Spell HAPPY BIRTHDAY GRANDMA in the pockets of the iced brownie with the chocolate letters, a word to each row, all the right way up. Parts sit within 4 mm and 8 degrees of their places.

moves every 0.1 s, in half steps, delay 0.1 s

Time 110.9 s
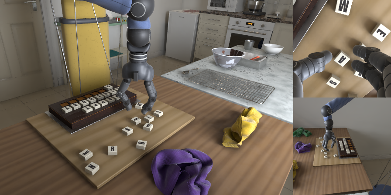C528 R497604426499600501599501484036t500470677i515528678m485529678e394479426

R550508434496538499500
R525504466496520499500
R507500490497508497500
R502498501
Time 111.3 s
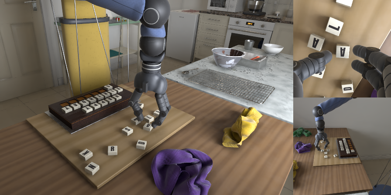C528 R506606413500600501592501460036t500470677i515528678m485529678e406481428

R501498503498500499500
hold
hold
R501510503
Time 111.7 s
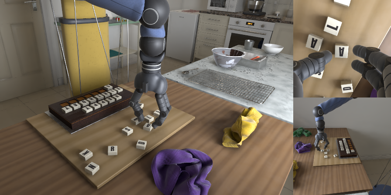C528 R506606413500600500592500460036t500470677i515528678m485529678e406481428

R501522504
R501526504
R501520504t500506500i500496500m500495500
Ri500495500m500494500
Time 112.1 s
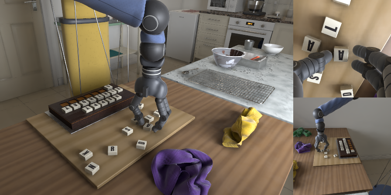C528 R507611413500600500592500460036t500470677i515528678m485529678e407483429

Rt500506500i500495500
Rt500507500i500495500m500494500
Rt500502500i500495500m500494500
Rt500503498i500498499m500498499
Rt500506497i500496498m500496498
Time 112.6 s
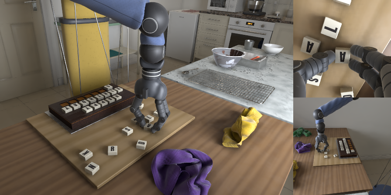C528 R507612414500600500592500460025t500476678i515523679m485523679e407484429

R499498502i500497498
Rt500507498m500496498
R499492504i500496499
R490470512500494500500
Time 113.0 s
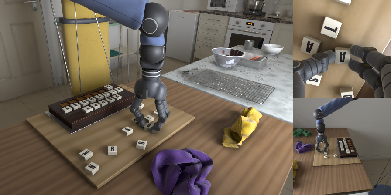C528 R507612414500600500592500460024t500477677i515523678m485523678e407484429

R478446523500486500500
R450428545500470500500
R422430570499452502500e417456478
R402454587499440502500e405464483
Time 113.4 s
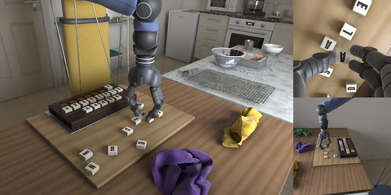C528 R499601420501600499597499475024t500477677i515524678m485523678e399480426

R393482597501434503500e406480492
R390498600501432503500e406490498
R390502598501430503500e410490501
R390504600501430503500e413492504
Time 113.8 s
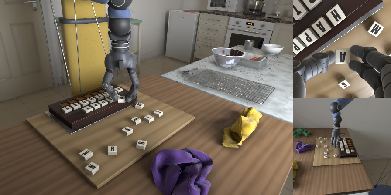C528 R477597439501600498598499522024t500477677i515524678m485523678e379474424

R390504598501432503500e416492508
R396506592501436503500
R413508580501444503500
R441508557501462503500
